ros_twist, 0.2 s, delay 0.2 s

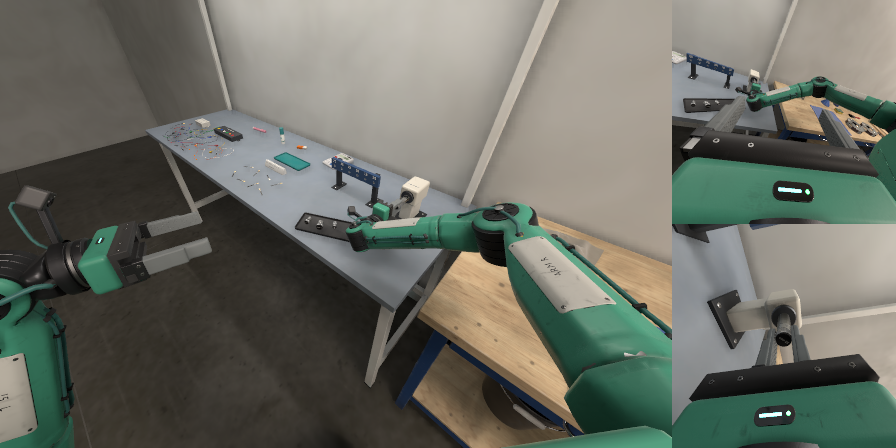R 806 -295 125, 66 -75 0, 2 2 100, 21. L 443 174 384, 44 -89 -7, -86 -45 26, 110. Camera 140 -9 646, 75 -8 -66, -11 -99 0

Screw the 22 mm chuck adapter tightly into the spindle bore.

right_twist: {linear: {x: 0.000, y: 0.001, z: 0.000}, angular: {x: 1.39, y: -1.53, z: 0.01}}
right_gripper: {position: 0.011}
left_twist: {linear: {x: 0.000, y: 0.000, z: 0.000}, angular: {x: 0.00, y: 0.00, z: 0.00}}
left_gripper: {position: 0.110}
